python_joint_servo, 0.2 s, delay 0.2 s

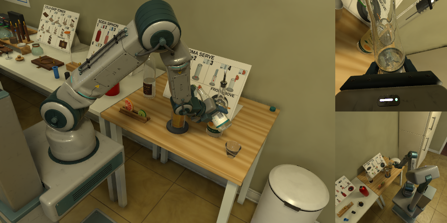R joints 65 41 32 129 -1 -42 94, 536 -314 169, 77 -38 -51, 20 -62 76, 61. Torso joints 598. Base. Camera -302 -602 774, 69 44 -57, 57 -82 4
arm.servo_j([1.136, 0.722, 0.562, 2.252, -0.018, -0.737, 1.638])
arm.gripper.move(0.061)
torso.move(0.598)
base.move(0.000, 0.000, 0.000)

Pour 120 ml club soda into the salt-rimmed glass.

arm.servo_j([1.411, 0.963, 0.793, 1.909, -0.362, -0.321, 1.862])
arm.gripper.move(0.046)
